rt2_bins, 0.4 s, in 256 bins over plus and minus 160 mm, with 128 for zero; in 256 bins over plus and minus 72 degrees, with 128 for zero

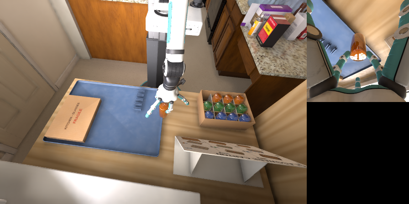R 584 62 937, 4 -4 -100, 99 -11 4, 158, tips 0 -118 127, 111 -36 129, 19 27 154, -69 95 129, -29 -9 153. Base. Camera 986 47 1552, -56 -6 -83, -14 99 2

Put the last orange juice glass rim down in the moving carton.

0 88 198 153 128 130 184 0 128 128 128 128 128 128 128 128 128 128 128 128 128 128 128 128 128 128
